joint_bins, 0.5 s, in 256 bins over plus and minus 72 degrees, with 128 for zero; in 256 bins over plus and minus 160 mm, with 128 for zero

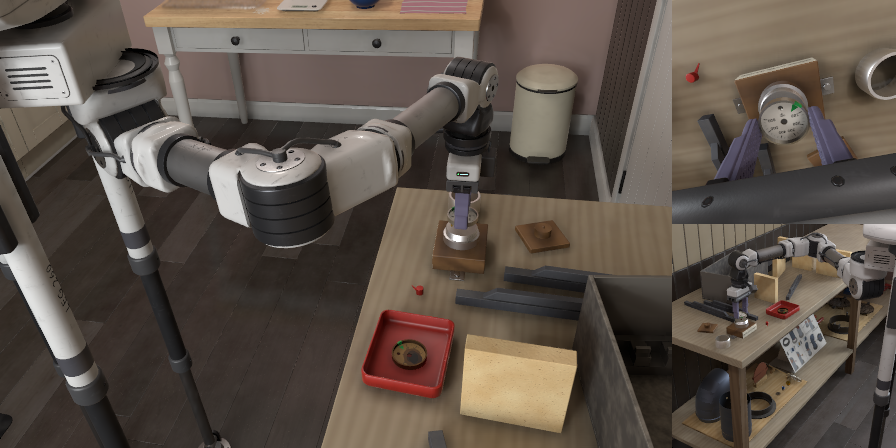R joints 48 97 -90 104 -83 88 -112, 735 40 888, 0 1 -100, 19 98 1, 49. Torso joints 593. Base. Camera 609 -795 1489, -8 80 -59, 100 5 -7

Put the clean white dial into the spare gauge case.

128 126 126 129 126 126 128 95 128 128 128 128
